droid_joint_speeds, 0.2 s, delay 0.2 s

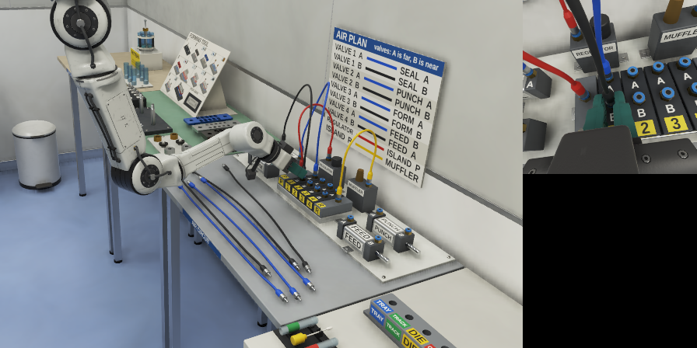R joints 39 10 -37 87 -18 -47 31, 908 -189 933, 73 -33 -60, -41 -91 0, 14. Torso joints 607. Base. Camera -377 -982 1615, 73 53 -42, 61 -79 5

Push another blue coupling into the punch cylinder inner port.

[0.00, 0.00, 0.00, 0.00, 0.00, 0.00, 0.00, 0.71, 0.000, 0.000, 0.000, 0.00]
